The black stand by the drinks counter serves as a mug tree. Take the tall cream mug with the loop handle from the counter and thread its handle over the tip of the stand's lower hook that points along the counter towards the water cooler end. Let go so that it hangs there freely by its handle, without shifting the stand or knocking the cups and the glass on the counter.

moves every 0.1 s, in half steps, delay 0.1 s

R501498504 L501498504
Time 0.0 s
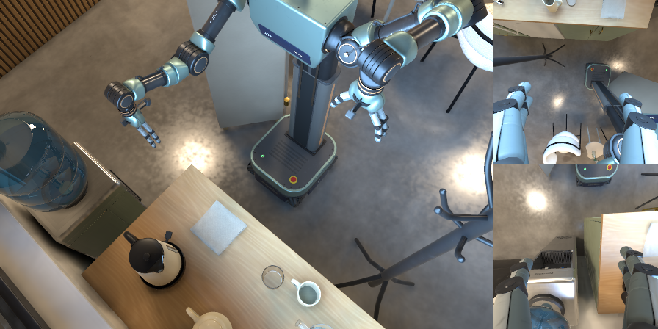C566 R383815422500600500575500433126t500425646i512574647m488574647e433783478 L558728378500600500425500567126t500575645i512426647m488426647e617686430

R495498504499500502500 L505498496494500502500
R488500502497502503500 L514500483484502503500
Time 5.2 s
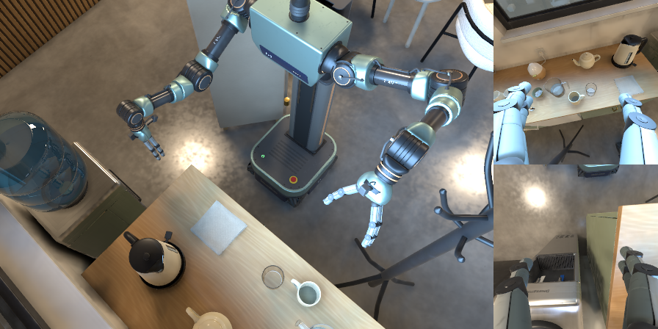C566 R379846423497600498573501432126t500425646i512574647m488574647e432812480 L550752317447567448442516580126t500575645i512426647m488426647e626740407

R501546504e499544498 L501546504e498546499
R501542504e499544498 L500542506e498540501
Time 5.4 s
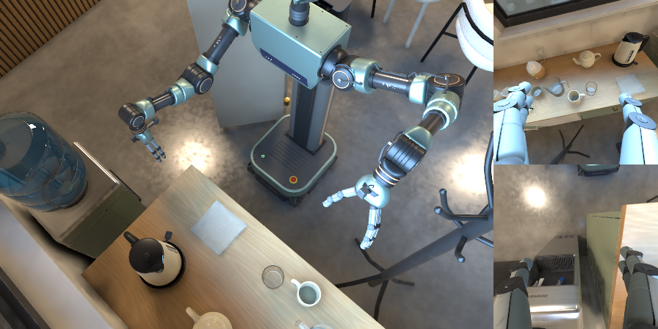C566 R379850423497600498573501432126t500425646i512574647m488574647e432816480 L550757316447567448442516580126t500575645i512426647m488426647e626745407

R499544504e499542498 L500542506e498542499
R499542502e499540498 L500542506e498540499
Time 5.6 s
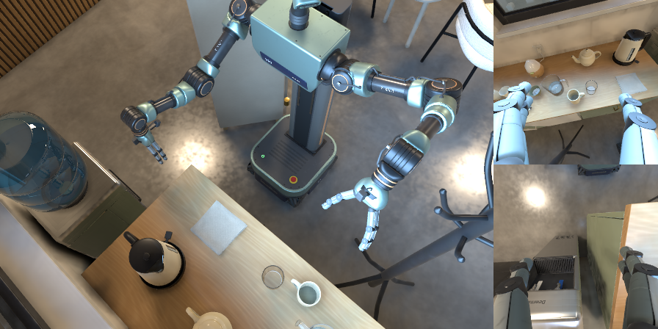C566 R379856423497600498573501432126t500425646i512574647m488574647e432824480 L550763317447567448442516580126t500575645i512426647m488426647e626752407

R501540504e499540498 L501540504e496538499
R501540504e499540498 L501540504e496536501
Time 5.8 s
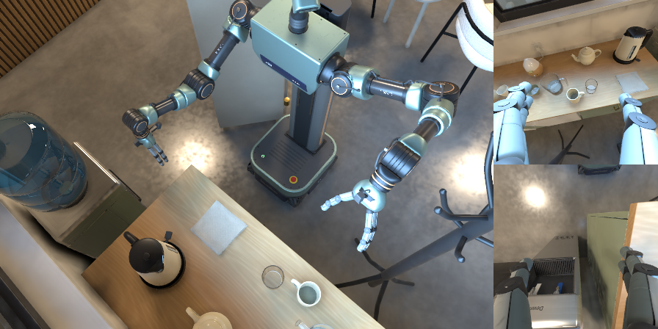C566 R379861423497600498573501432126t500425646i512574647m488574647e432828480 L550767317447567448442516580126t500575645i512426647m488426647e626756407

R501540502e499540498 L501538504e496536501
R501544502e499542498 L499544504e498542499
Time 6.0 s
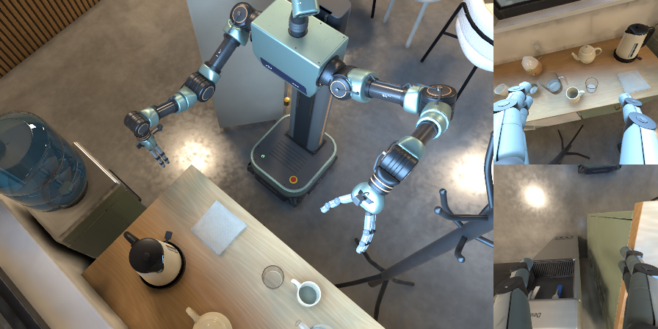C566 R379864423497600498573501432126t500425646i512574647m488574647e432830480 L550770317447567448442516580126t500575645i512426647m488426647e626758407

R501542502e499542498 L499542504e498542499
R499540504e499540498 L499540504e498540499
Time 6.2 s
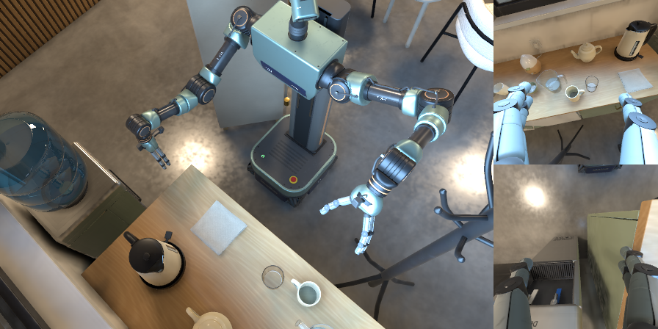C566 R379869423497600498573501432126t500425646i512574647m488574647e432835480 L550775317447567448442516580126t500575645i512426647m488426647e626763407

R499540504e499540498 L501538504e498538501
R499542504e500542500 L502542506e498542499
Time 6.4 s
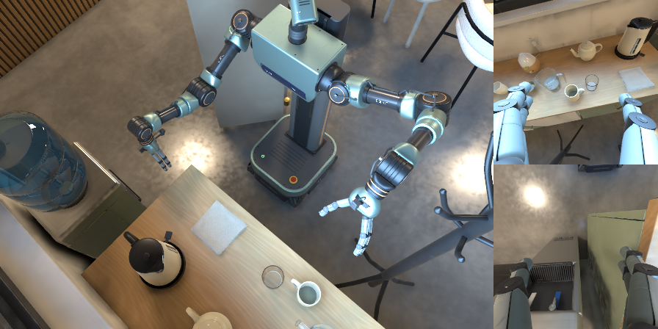C566 R379873423497600498573501432126t500425646i512574647m488574647e432839480 L550780316447567448442516580126t500575645i512426647m488426647e626767407

R501544502e499542498 L502542506e498540501
R501544502e499544498 L499544504e498542499
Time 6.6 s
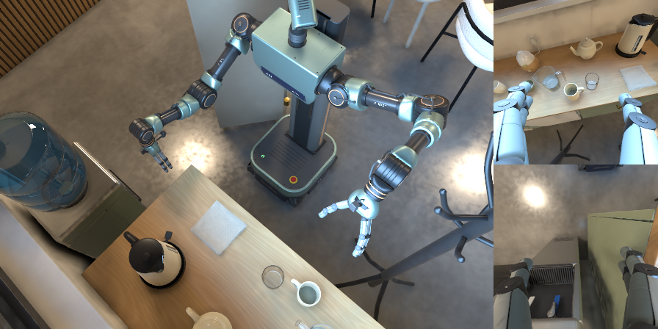C566 R379878423497600498573501432126t500425646i512574647m488574647e432844480 L550784317447567448442516580126t500575645i512426647m488426647e626772407

R501542502e499542498 L499542504e498540499
R501544504e500542500 L499544504e498542499
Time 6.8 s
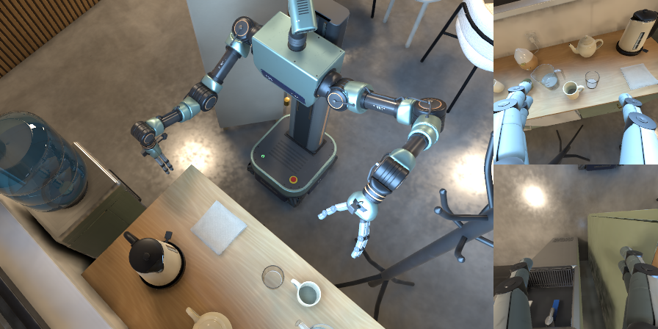C566 R379883423497600498573501432126t500425646i512574647m488574647e432851480 L550790317447567448442516580126t500575645i512426647m488426647e626779407

R501540504e499542498 L501540504e498538499
R501540504e499542498 L501540504e496538501
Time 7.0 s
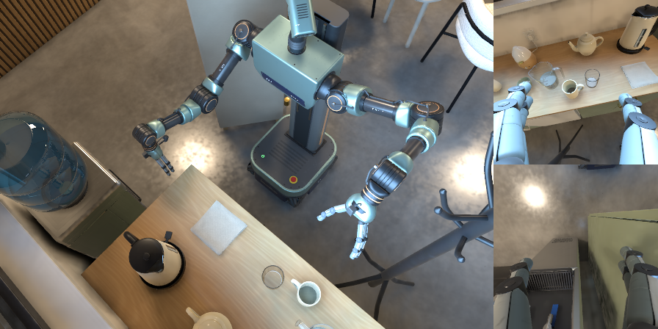C566 R379888423497600498573501432126t500425646i512574647m488574647e432855480 L550795317447567448442516580126t500575645i512426647m488426647e626784407

R499542502e499542498 L501542504e498540501
R499546502e499542498 L499544504e498544499
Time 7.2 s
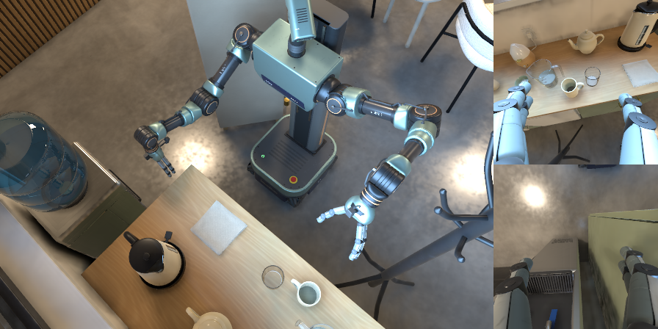C566 R379891423497600498573501432126t500425646i512574647m488574647e432858480 L550798317447567448442516580126t500575645i512426647m488426647e626786407

R499544502e499542498 L499542504e498542499
R501540502e499542498 L501540504e498538501
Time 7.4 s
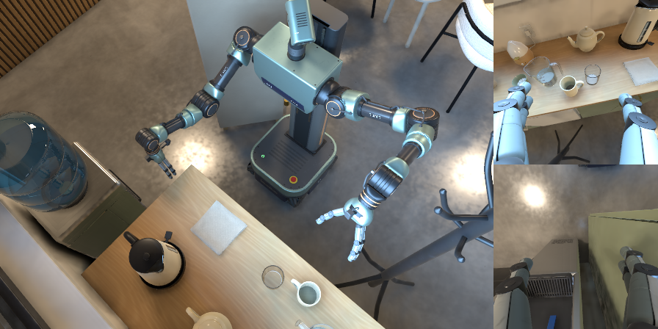C566 R379896423497600498573501432126t500425646i512574647m488574647e432862480 L550803317447567448442516580126t500575645i512426647m488426647e626790407

R501544504e500544500 L501542504e498542499
R501542504e500542500 L499542504e498542499
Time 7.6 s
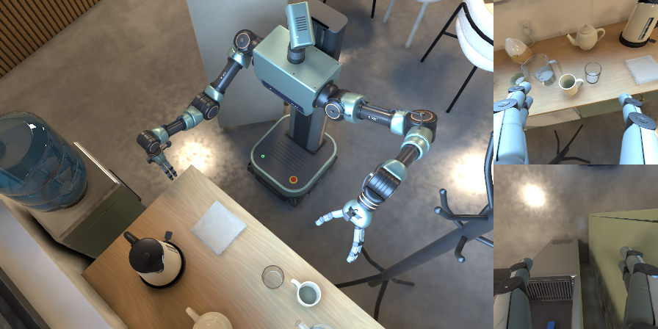C566 R379900423497600498573501432126t500425646i512574647m488574647e432867479 L550807317447567448442516580126t500575645i512426647m488426647e626795407

R501540502e499540498 L499538504e498538499
R499538502e499538498 L501538504e498536501
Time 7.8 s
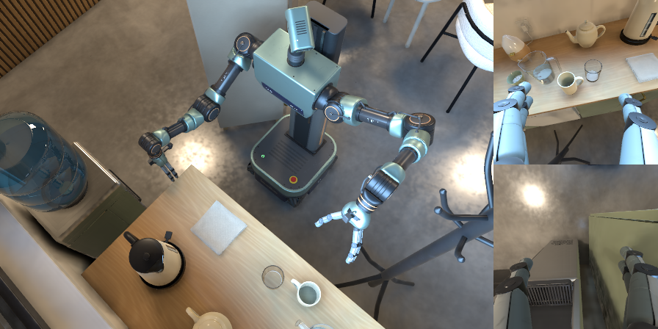C566 R379906423497600498573501432126t500425646i512574647m488574647e432873480 L550813317447567448442516580126t500575645i512426647m488426647e626801407

R501538502e499540498 L501538504e496536501
R501534502e499540498 L501534504e493530504
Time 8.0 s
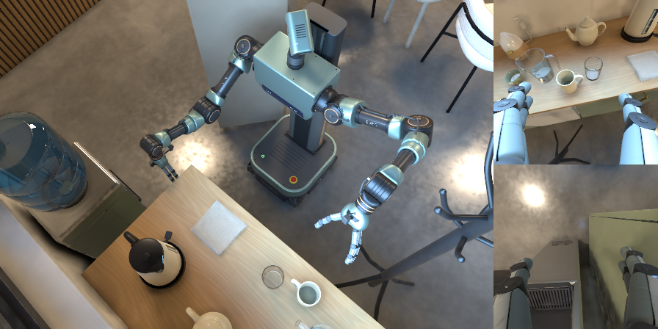C566 R379910423497600498573501432126t500425646i512574647m488574647e432878480 L550817317447567448442516580126t500575645i512426647m488426647e626806407

R501526502e499532496 L499526504e493522504
R499520504e499524498 L499518504e494516502
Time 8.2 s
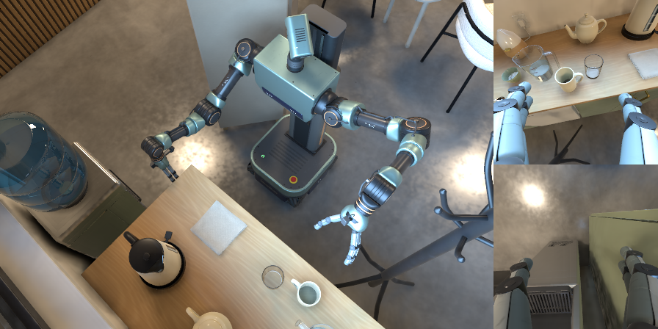C566 R379913423497600498573501432126t500425646i512574647m488574647e431880479 L550819317447567448442516580126t500575645i512426647m488426647e625807407

R499512502e499512498 L501510504e498510499
L501506504
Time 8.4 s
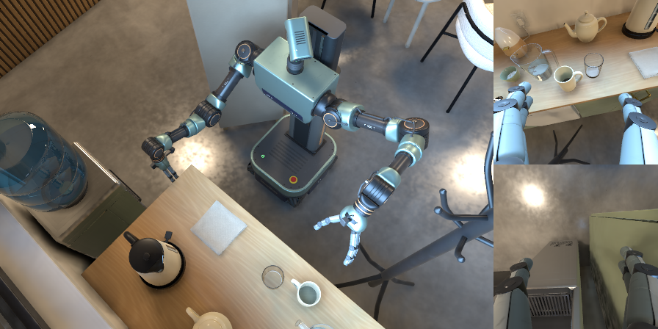C566 R379915423497600498573501432126t500425646i512574647m488574647e431883479 L550821317447567448442516580126t500575645i512426647m488426647e625810408

R501502502
hold
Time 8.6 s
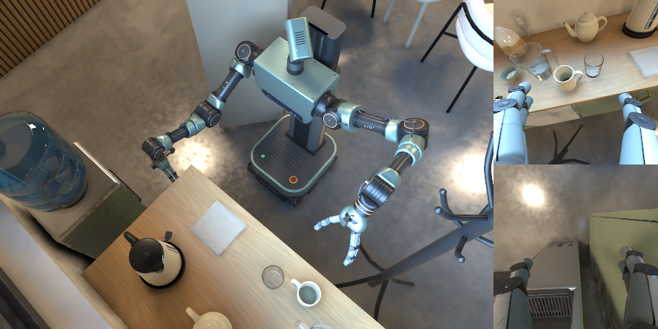C566 R379915423497600498573501432126t500425646i512574647m488574647e431883479 L550822317447567448442516580126t500575645i512426647m488426647e625810408

hold
L501522477508508498500t500495500i500505500m500505500
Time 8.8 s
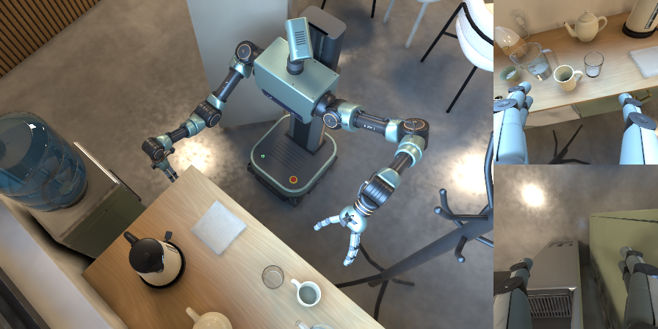C566 R379915423497600498573501432126t500425646i512574647m488574647e431883479 L550822317447567448442516580126t500575645i512426647m488426647e625810408

L505546446514514498500
L507562427516516497500t500495500i500505500m500505500
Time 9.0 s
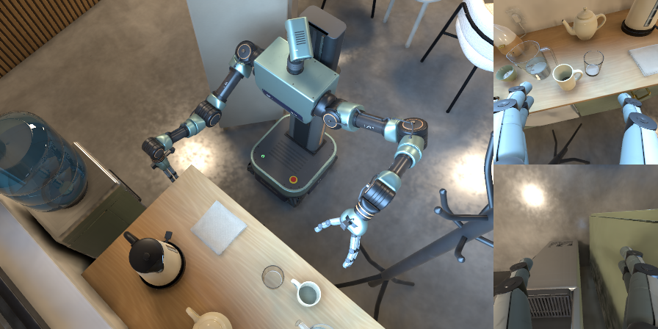C566 R379915423497600498573501432126t500425646i512574647m488574647e431883479 L550826312446570454446513583124t500571646i512430647m488430647e621807405

L508566422514516498500t500496500i500504500m500504500
L504562430510514499500t500495502i500504501m500504501
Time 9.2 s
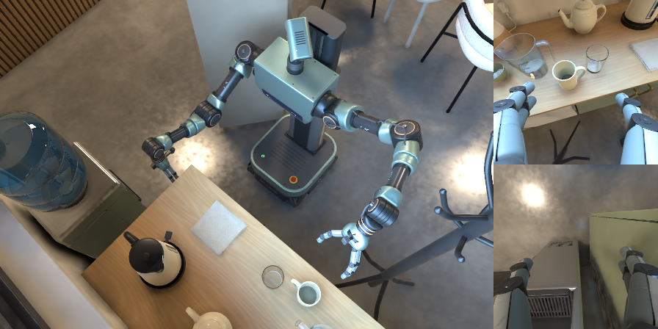C566 R379915423497600498573501432126t500425646i512574647m488574647e431883479 L551833303444573461451508587119t500569646i512432647m488432647e613804400

L500562437508512500500t500501500i500501500m500501500
L495560443507512502500t500495501i500505501m500505501
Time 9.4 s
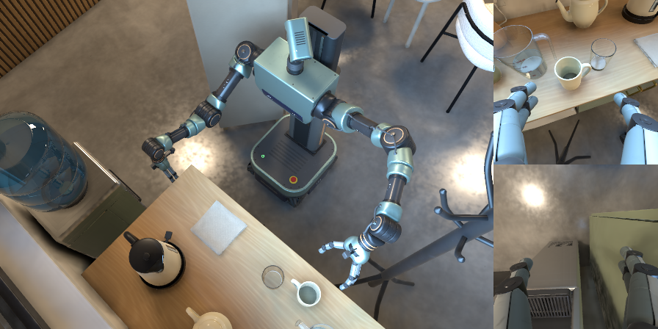C566 R379915423497600498573501432126t500425646i512574647m488574647e431883479 L551840297442574466455505589116t500567647i512434647m488434647e604804394

L487560450507514502500t500502499i500499499m500499499
L480556460505512503500t500496501i500503501m500503501
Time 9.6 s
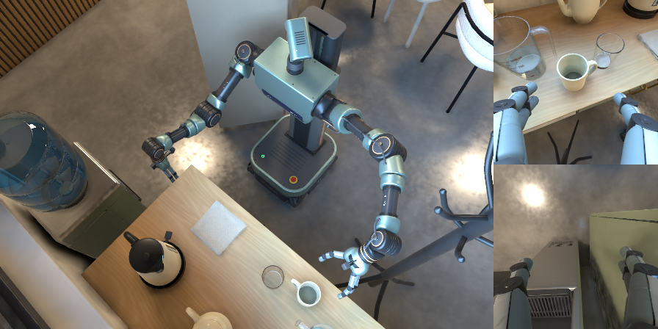C566 R379915423497600498573501432126t500425646i512574647m488574647e431884479 L550846291440575471459502591112t500565647i512436647m488436647e595807387

L477544473503510503500t500502499i500498499m500498499
L481530487502508506500
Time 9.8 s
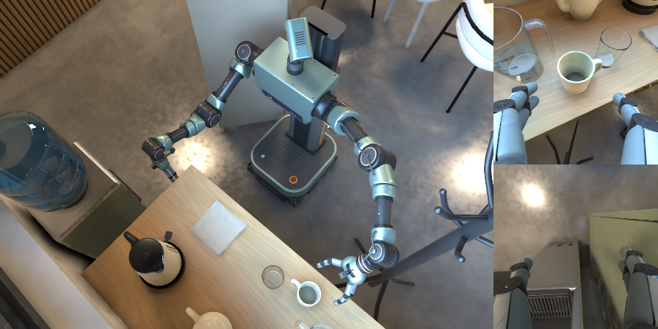C566 R379915423497600498573501432126t500425646i512574647m488574647e431884479 L548852288438575475463501593112t500565647i512436647m488436647e588811383

L489514497
hold
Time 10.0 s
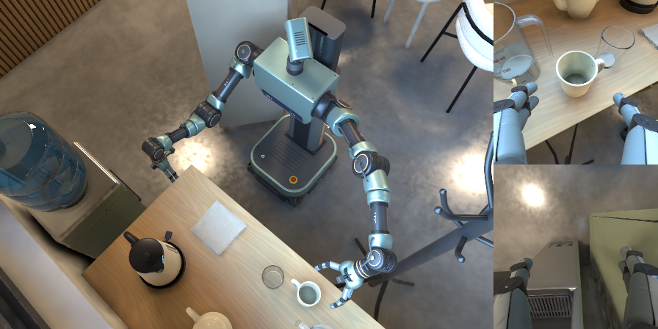C566 R379915423497600498573501432126t500425646i512574647m488574647e431884479 L546854287437574476465500594115t500567646i512435647m488435647e586813381

L499496504500500500500
hold
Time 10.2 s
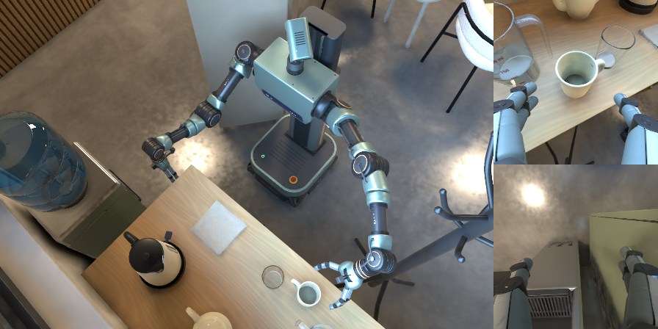C566 R379915423497600498573501432126t500425646i512574647m488574647e431884479 L546854287436573476465500594116t500567646i512434647m488434647e586814381

hold
L492510500t500494500i500505500m500505500
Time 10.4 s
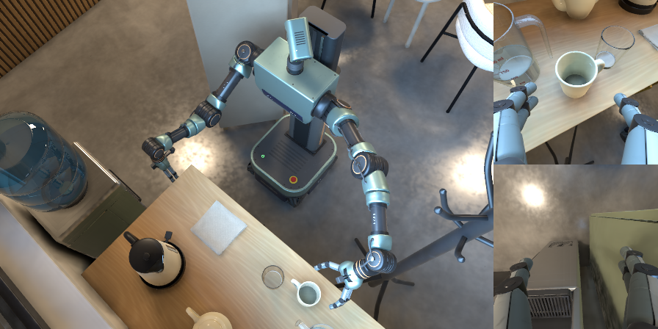C566 R379915423497600498573501432126t500425646i512574647m488574647e431884479 L546854287436574477465500594116t500567646i512434647m488434647e585814380

L480522498499498498500
L471534492i500505500m500505500
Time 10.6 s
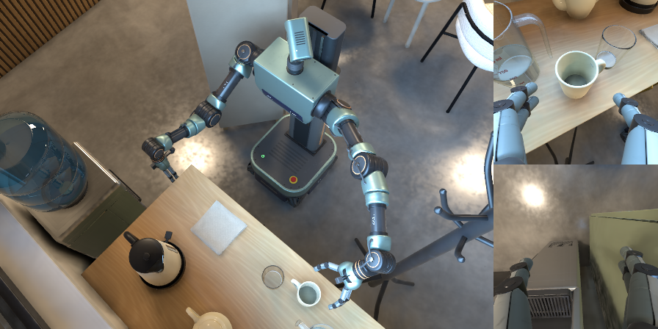C566 R379915423497600498573501432126t500425646i512574647m488574647e431884479 L545855286437574476465500594111t500564646i512437647m488437647e585814380

L464538490i500505500m500505500
L464542490t500499500i500505500m500505500
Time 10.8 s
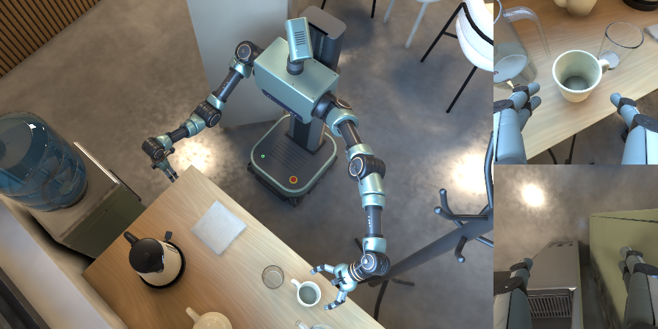C566 R379915423497600498573501432126t500425646i512574647m488574647e431884479 L541860284437574476464500593104t500561646i512440647m488440647e581817379

L464540490t500498500i500505500m500505500
L469536493t500497500i500505500m500505500
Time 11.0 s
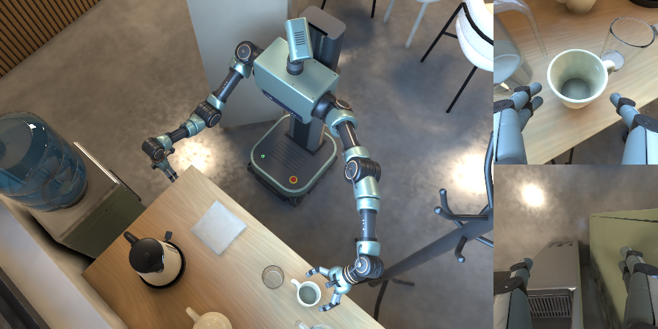C566 R379915423497600498573501432126t500425646i512574647m488574647e431884479 L538864283437574476464500593101t500561646i512443646m488443646e580818378

L473528493t500497499i500505500m500505500
L480520498t500497499i500505500m500505500
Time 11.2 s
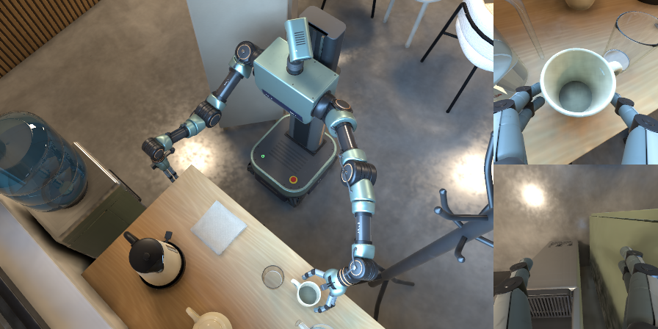C566 R379915423497600498573501432126t500425646i512574647m488574647e431884479 L534868282437574476464500593095t500559646i512446646m488446646e576822376

L485512500t500496500i500505500m500505500
L492504502t500496500i500505500m500505500
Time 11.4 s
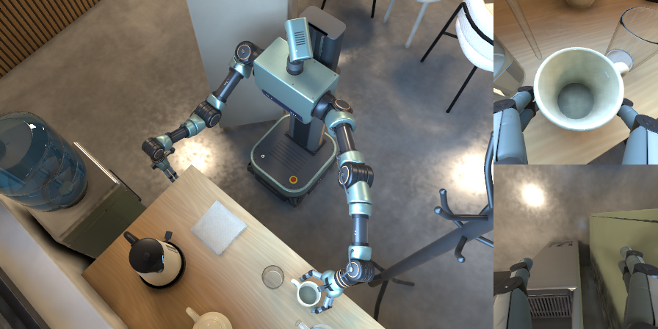C566 R379915423497600498573501432126t500425646i512574647m488574647e431884479 L533870281437574476464500593092t500557645i512448646m488448646e575823376

Lt500496500i500505500m500505500
Lt500496500i500505500m500505500
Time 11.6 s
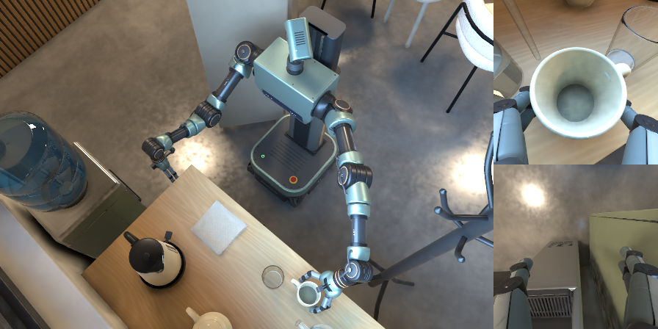C566 R379915423497600498573501432126t500425646i512574647m488574647e431884479 L532870281437574476464500593087t500555645i512451646m488451646e574823375

Lt500496500i500505500m500505500
Lt500496500i500505500m500505500
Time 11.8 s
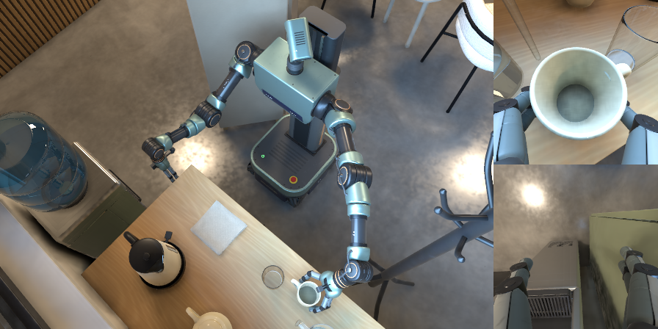C566 R379915423497600498573501432126t500425646i512574647m488574647e431884479 L532870281437574476464500593080t500552645i512455646m488455646e574824375

Lt500495500i500505500m500505500
Lt500495500i500505500m500505500
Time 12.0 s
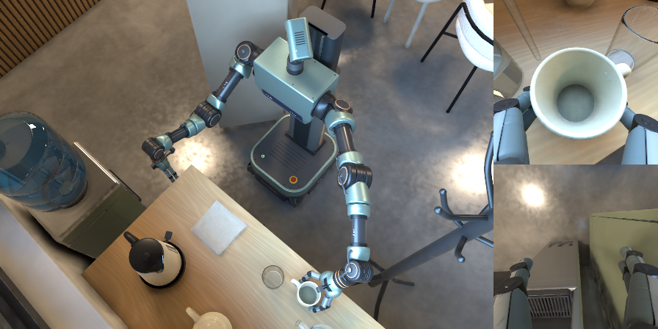C566 R379915423497600498573501432126t500425646i512574647m488574647e431884479 L532870281437574476464500593077t500550645i512457646m488456646e574824375

Lt500496500i500505500m500500501
Lt500495500m500504500
Lt500483499i500512499m500513499
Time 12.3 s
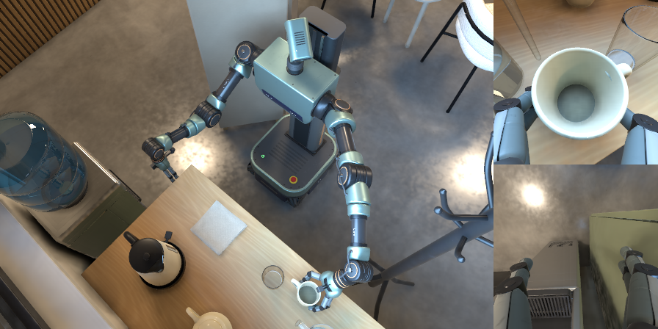C566 R379915423497600498573501432126t500425646i512574647m488574647e431884479 L532870281437574476464500593072t500547645i512459647m488458647e574824375

Lt500471496i500521497m500523496
Lt500468494i500525495m500525495
Lt500466493i500526495m500527495
Lt500467493i500526495
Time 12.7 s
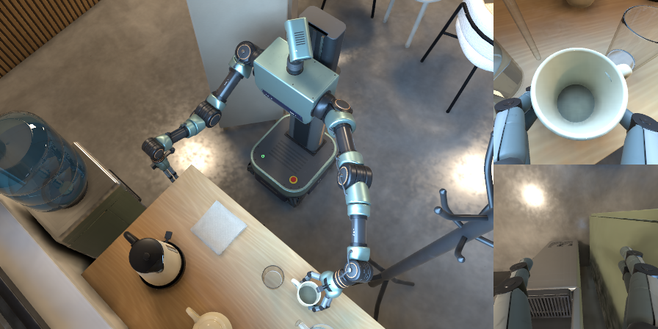C566 R379915423497600498573501432126t500425646i512574647m488574647e431884479 L532870281437574476464500593069t500546645i512460646m488459646e574824375

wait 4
L502494506
hold
hold
hold
L506478507501498502500
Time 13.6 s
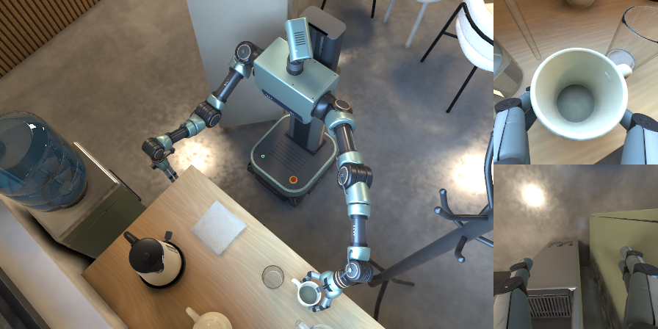C566 R379915423497600498573501432126t500425646i512574647m488574647e431884479 L532870281437574476464500593069t500546645i512460646m488459646e574823375

L511460509503496503500
L517436516506492507500
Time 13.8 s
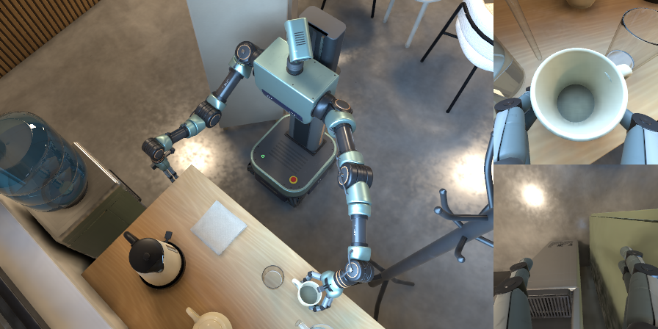C566 R379915423497600498573501432126t500425646i512574647m488574647e431884479 L534867281437574476463499593069t500546645i512460646m488459646e575822376

L521420523511488509500
L525402534517480514500
